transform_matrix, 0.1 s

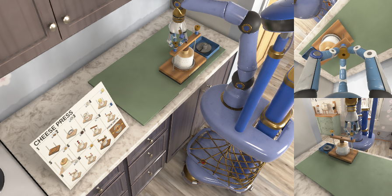R 433 102 267, 0 0 -100, 93 36 0, 25, tips 0 -18 145, 19 11 145, -19 11 145. Base. Camera -229 1039 1231, 43 -45 -78, -74 -68 -1
matrix: -0.361 0.932 -0.003 0.433 0.932 0.361 0.001 0.102 0.002 -0.002 -1.000 0.267; gripper: 0.025; thumb: 0.000 -0.018 0.145; index: 0.019 0.011 0.145; middle: -0.019 0.011 0.145
base: 0.000 0.000 0.000

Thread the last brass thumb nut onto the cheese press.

matrix: 0.162 0.987 -0.002 0.433 0.987 -0.162 0.003 0.104 0.002 -0.002 -1.000 0.265; gripper: 0.010; thumb: 0.000 -0.007 0.140; index: 0.004 0.003 0.138; middle: -0.004 0.001 0.137
